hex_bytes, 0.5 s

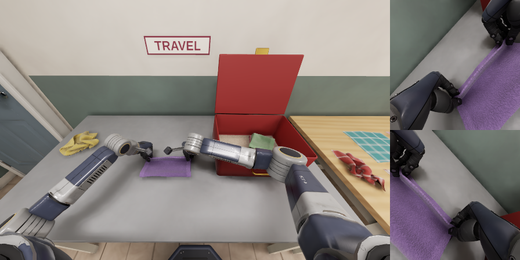R -39 574 414, 2 100 -6, -24 6 97, 0, tips 16 39 125, 20 54 127, 2 49 126, -13 47 121, -28 49 109. L -243 575 410, -2 100 -6, -25 -7 -97, 0, tips 17 -38 125, 22 -51 126, 8 -51 127, -12 -47 121, -28 -49 109. Base. Head 0 42. Camera 1404, 0 67 74, 100 0 0

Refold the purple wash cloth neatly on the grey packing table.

7FD8128178178057FEFFF8008008008008008008008008008008008008008008007FD7F68237EB7F17FFFFF800800800800800800800800800800800800800800800800800800800800
